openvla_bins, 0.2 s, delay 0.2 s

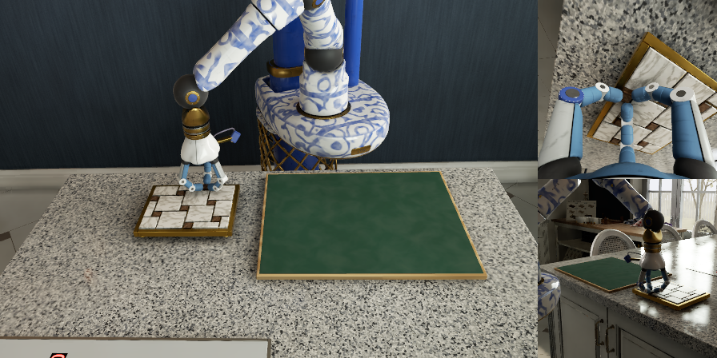R -152 21 1163, 6 83 56, -5 56 -83, 15, tips 0 -16 132, 14 8 133, -13 7 133. Base. Camera 694, -5 -82 -56

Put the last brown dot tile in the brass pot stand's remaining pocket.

128 128 128 128 128 128 21 128 124 130 133 131 132 123 131 132 128 128 128
